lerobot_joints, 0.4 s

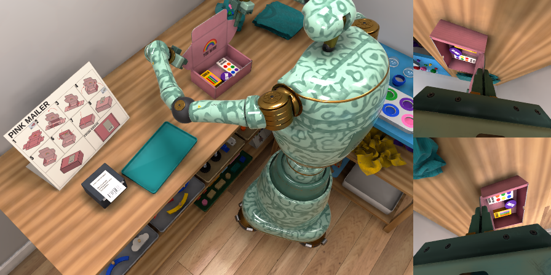R joints 86 28 -70 66 121 -105 -16, 611 -162 177, 1 31 -95, -100 9 2, 2. L joints 75 34 -60 66 129 -90 -36, 609 158 160, 4 -67 -74, 100 9 -2, 2. Torso joints 299. Base. Camera -286 890 1341, 39 -38 -84, -69 -72 0
{"right_j1.pos": 85.8, "right_j2.pos": 28.4, "right_j3.pos": -69.8, "right_j4.pos": 66.2, "right_j5.pos": 121.4, "right_j6.pos": -105.5, "right_j7.pos": -16.0, "right_grip.pos": 2, "left_j1.pos": 74.6, "left_j2.pos": 34.3, "left_j3.pos": -60.2, "left_j4.pos": 66.3, "left_j5.pos": 129.0, "left_j6.pos": -89.6, "left_j7.pos": -35.7, "left_grip.pos": 2, "t1.pos": 299.3, "forward.pos": 0.0, "left.pos": 0.0, "turn_left.pos": 0.0}

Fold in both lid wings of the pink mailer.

{"right_j1.pos": 85.3, "right_j2.pos": 31.3, "right_j3.pos": -71.2, "right_j4.pos": 73.0, "right_j5.pos": 118.2, "right_j6.pos": -101.1, "right_j7.pos": -4.1, "right_grip.pos": 0, "left_j1.pos": 73.3, "left_j2.pos": 39.7, "left_j3.pos": -63.0, "left_j4.pos": 78.0, "left_j5.pos": 121.0, "left_j6.pos": -78.1, "left_j7.pos": -24.4, "left_grip.pos": 0, "t1.pos": 300.6, "forward.pos": 0.0, "left.pos": -0.1, "turn_left.pos": 0.0}
